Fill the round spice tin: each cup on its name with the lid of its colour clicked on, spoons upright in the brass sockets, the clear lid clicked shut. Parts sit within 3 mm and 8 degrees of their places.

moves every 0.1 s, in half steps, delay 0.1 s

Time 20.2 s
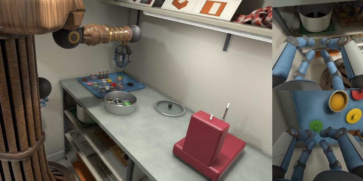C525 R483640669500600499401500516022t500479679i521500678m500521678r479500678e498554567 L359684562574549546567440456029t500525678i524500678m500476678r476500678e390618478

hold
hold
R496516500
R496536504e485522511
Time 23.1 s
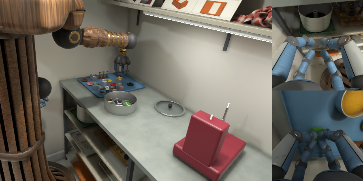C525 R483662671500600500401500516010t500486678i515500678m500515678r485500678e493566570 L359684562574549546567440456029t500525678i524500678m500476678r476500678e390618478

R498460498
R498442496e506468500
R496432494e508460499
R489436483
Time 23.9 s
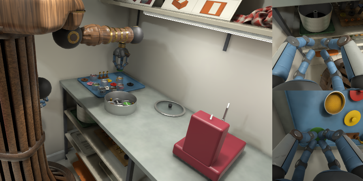C525 R479643664501600501401501516010t500486678i515500678m500515678r485500678e502554563 L359684562574549545567440456029t500525678i524500678m500476678r476500678e390618478

R447494412e540488454
R447500412e533494461 L498500498
R446502410e531494461
R446496410
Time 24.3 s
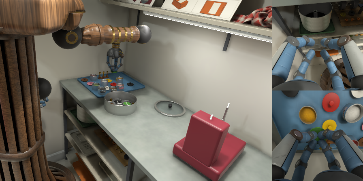C525 R468642645501600501401501516010t500486678i515500678m500515678r485500678e512550552 L359684562574549545567440456029t500525678i524500678m500476678r476500678e390618478

R446500410
R447498412e521498468
R444500410e518496474
R445500412e514498477
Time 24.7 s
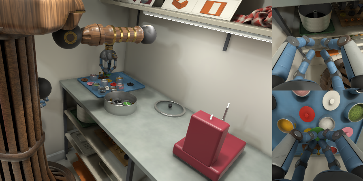C525 R457642625501600501401501516010t500486678i515500678m500515678r485500678e518548544 L359683562574549545567440456029t500525678i524500678m500476678r476500678e390618478

R447502412e512500481
R451502418e509502485 Le502502500
R458502429e505504490
R467506447e503508494
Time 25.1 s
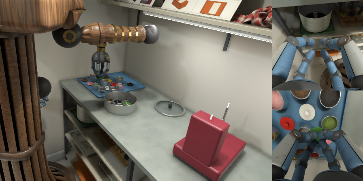C525 R445642606501600501401500516010t500486678i515500678m500515678r485500678e521547539 L359683562574549546567440456029t500525678i524500678m500476678r476500678e390617478

R479504466e502506498
R489504483e498506500
hold
hold
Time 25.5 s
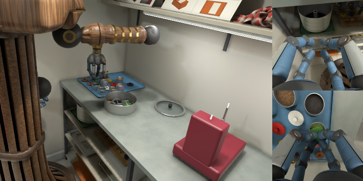C525 R441643598500600501401500516010t500486678i515500678m500515678r485500678e522548538 L359684562574549546567440456029t500525678i524500678m500476678r476500678e390617478

hold
hold
hold
R498518500
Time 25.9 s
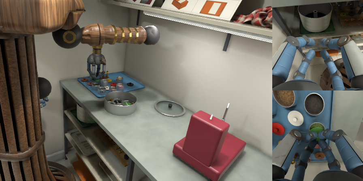C525 R441643598500600500401500516010t500486678i515500678m500515678r485500678e522548538 L359684562574549546567440456029t500525678i524500678m500476678r476500678e390617478

R500536500
R500536500
R500528500
R498522498
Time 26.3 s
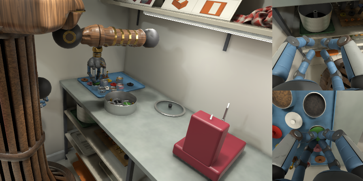C525 R441651598500600500401500516010t500486678i515500678m500515678r485500678e521552539 L359684562574549546567440456029t500525678i524500678m500476678r476500678e390617478

R498516498
R498514498
R498518498e498510502
R498520500e500504502
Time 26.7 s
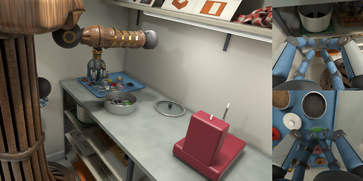C525 R441653598500600500401500516010t500486678i515500678m500515678r485500678e521555539 L359683562574549546567440456029t500525678i524500678m500476678r476500678e390617478

Re498510502
hold
hold
R498498498
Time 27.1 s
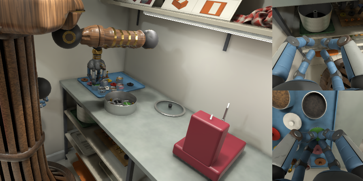C525 R441653598500600500401500516010t500486678i515500678m500515678r485500678e521554539 L359684562574549546567440456029t500525678i524500678m500476678r476500678e390617478

R498478498
R498444498
R500420496500498500500e507448489 Le502498500
R507424489500492500500e510448481
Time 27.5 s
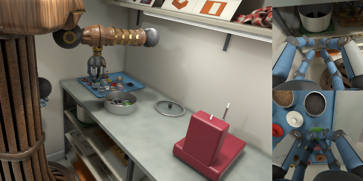C525 R441645598500600500401500516010t500486678i515500678m500515678r485500678e522551538 L359684562574549545567440456029t500525678i524500678m500476678r476500678e390618478

R521438486500486500500e514458471
R543454480500478500500
R558466473500472500500
R568480468498470500500
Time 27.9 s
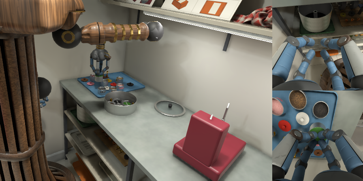C525 R448633595500600501400500502010t500486678i515500678m500515678r485500678e525541531 L359684562574549545567440456029t500525678i524500678m500476678r476500678e390617478

R571488466498468500500e528486423
R571492464500466500500e524488422
R573496464500468498500e523490418
R575498466500470498500e518494422
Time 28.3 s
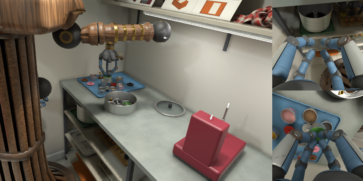C525 R465631587500600500403500477010t500486678i515500678m500515678r485500678e531538514 L359683562574549546567440456029t500525678i524500678m500476678r476500678e390617478

R571498466500474500500e515494420
R556498473500484500500e509496441
R537498481500494498500e503496466
R517498491
